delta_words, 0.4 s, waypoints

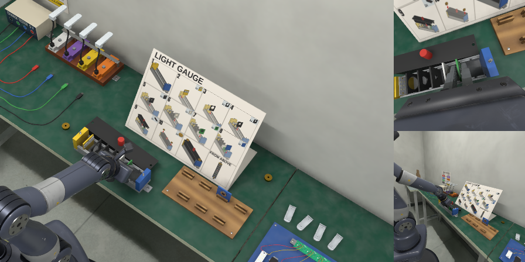R -81 1482 908, 36 78 51, 82 0 -57, 13. Base. Camera 1536, 8 81 58, 100 -9 0

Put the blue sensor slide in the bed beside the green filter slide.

R right 10 up 51 near 3 tipnear 2 ccw 5 tipleft 1 B500500500
